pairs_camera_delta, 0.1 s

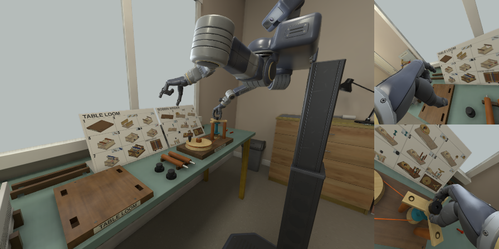R 276 -60 1257, 1 98 21, -67 -15 73, 36, tips 15 21 124, 24 71 125, 6 72 125, -10 40 66, -21 39 60. L -93 -130 709, -38 85 35, 91 42 -4, 57, tips 15 2 124, 15 -96 125, 6 -44 74, -10 -40 66, -22 -39 60. Base. Camera 438, 0 -98 -21

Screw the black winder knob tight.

R: position x=-1 y=+1 z=+0 rotation rx=+0.1 ry=+1.9 rz=+0.8 grip=-16 thumb thumb_x=+0 thumb_y=+6 thumb_z=-1 index index_x=-1 index_y=-3 index_z=-1 middle middle_x=+0 middle_y=-3 middle_z=-1 ring ring_x=+0 ring_y=+0 ring_z=+0 little little_x=+1 little_y=+0 little_z=-1 | L: position x=+0 y=+0 z=+0 grip=+1 thumb thumb_x=+0 thumb_y=+0 thumb_z=+1 index index_x=+0 index_y=+0 index_z=+0 middle middle_x=+0 middle_y=+0 middle_z=-1 ring ring_x=+0 ring_y=+0 ring_z=+0 little little_x=+0 little_y=+0 little_z=+0 | base forward=+0 left=+0 turn_left=+0.0
